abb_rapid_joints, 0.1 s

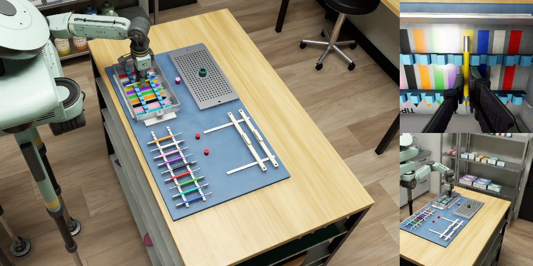R joints -94 99 76 126 -106 -96 -34, 551 185 41, 0 0 -100, -1 100 0, 6. Torso joints 617. Base. Camera 186 -983 1289, 30 54 -79, 91 -41 6
MoveAbsJ [-94.2,99.3,76.1,125.8,-106.0,-95.5,-33.9], vmax, fine, tool0;
g_MoveTo 6.4;
Set_torso [617.4];
Set_base [0.0,0.0,0.0];

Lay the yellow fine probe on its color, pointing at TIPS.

g_MoveTo 16.6;
Set_base [-0.2,0.3,0.0];
